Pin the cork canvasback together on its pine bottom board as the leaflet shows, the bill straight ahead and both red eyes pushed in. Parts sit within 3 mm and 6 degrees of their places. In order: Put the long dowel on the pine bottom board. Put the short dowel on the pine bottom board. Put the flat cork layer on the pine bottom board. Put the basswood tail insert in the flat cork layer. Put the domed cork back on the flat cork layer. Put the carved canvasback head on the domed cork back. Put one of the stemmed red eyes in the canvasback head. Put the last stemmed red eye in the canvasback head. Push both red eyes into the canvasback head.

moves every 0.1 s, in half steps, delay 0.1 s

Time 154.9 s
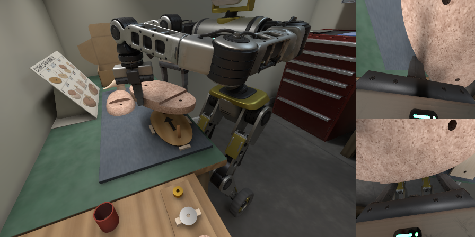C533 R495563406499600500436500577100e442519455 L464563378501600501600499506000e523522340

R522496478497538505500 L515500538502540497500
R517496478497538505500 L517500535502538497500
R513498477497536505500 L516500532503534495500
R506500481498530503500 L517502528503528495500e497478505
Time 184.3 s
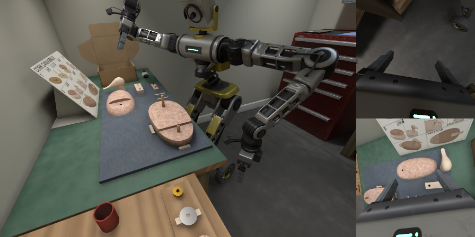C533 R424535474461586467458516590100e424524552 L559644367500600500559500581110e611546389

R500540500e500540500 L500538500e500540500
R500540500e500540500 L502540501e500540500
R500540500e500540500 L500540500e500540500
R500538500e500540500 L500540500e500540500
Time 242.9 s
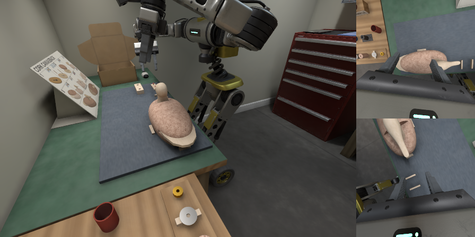C533 R461560460512585449402503482051e440527561 L472531385472594480496520598080e547512372

R496550580468478491500
R496550580469478490495
R496550580471478491500
R495550582470478492495
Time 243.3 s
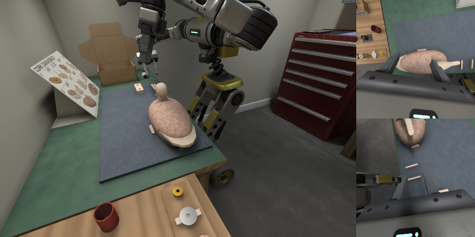C533 R460571478527569433406504466041e453538589 L472531385472594480496520598080e547512372

R496550580470478492500
R497550567474482493495
R498548549480486495500
R500540528489490499495
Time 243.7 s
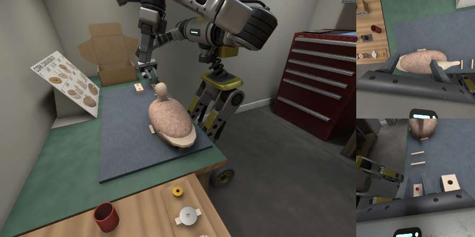C533 R459582494541553425412501453031e464542601 L472531385472594480496520598080e547512372

R501530510
R502516501500498500500
R500506500
hold
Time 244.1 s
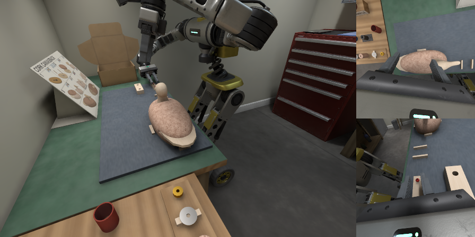C533 R459587496544550425414500450026e465543601 L472531385472594480496520598080e547512372

hold
R502504497
R502510492
R503514490
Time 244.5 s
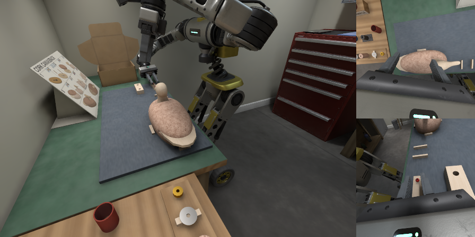C533 R459589495544550425414500449026e464544600 L472531385472594480496520598080e547512372

R506518490
R505516491
R503512495
hold
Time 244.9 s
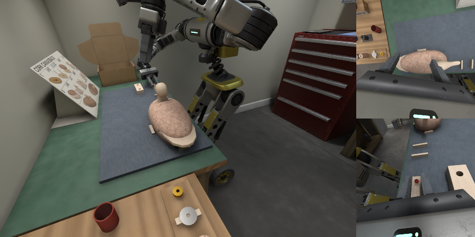C533 R460592493544550425414500449026e464546599 L472531385472594480496520598080e547512372

R500502500
R500500500500500500495
hold
R500500500500500500495
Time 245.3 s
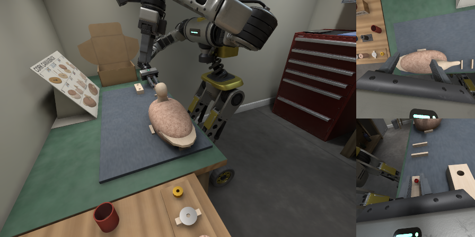C533 R460592493544550425414500449021e464546599 L472531385472594480496520598080e547512372

hold
R500500500500500500495
hold
R500500500500500500497
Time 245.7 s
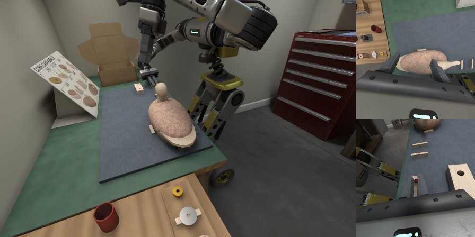C533 R460592493544550425414500449011e464546599 L472531385472594480496520598080e547512372

hold
R500500500500500500497
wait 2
R500490500
R501478498
R504470493500500504500
R506468485499498511500e491482500
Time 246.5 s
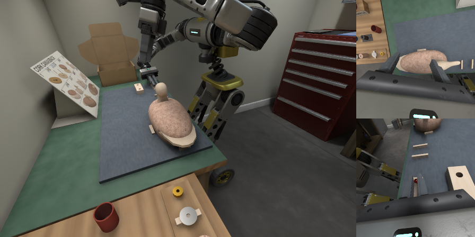C533 R461589493544550425414500449011e464545599 L472531385472594480496520598080e547512372

R511470472498494520500
R516474459499492530500
R523472442498488540500
R528466429498486549500
